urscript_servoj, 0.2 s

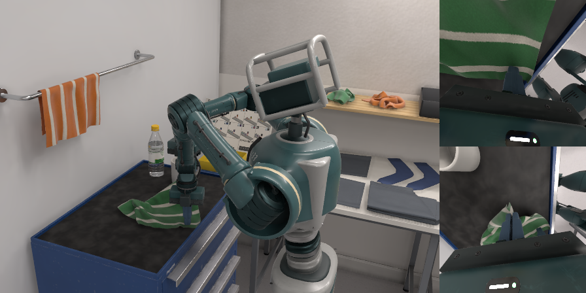R joints 108 44 -107 103 -78 83 147, 456 -189 279, -1 1 -100, -100 0 1, 2. L joints 127 -18 -142 96 -35 37 171, 376 -49 176, -1 0 -100, -97 -26 1, 0. Torso joints 479. Base. Camera -194 1126 973, 34 -86 -37, -93 -37 2
servoj([1.8840, 0.7623, -1.8708, 1.7992, -1.3579, 1.4428, 2.5624]) # right
rq_move(250) # right
servoj([2.2107, -0.3118, -2.4784, 1.6810, -0.6089, 0.6471, 2.9905]) # left
rq_move(255) # left
set_torso([0.479])
set_base([0.000, 0.000, 0.0000])

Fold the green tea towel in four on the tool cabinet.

rq_move(255) # right
servoj([2.2308, -0.3036, -2.4648, 1.6843, -0.6101, 0.6605, 2.9765]) # left
rq_move(167) # left
set_base([0.000, 0.000, 0.0001])
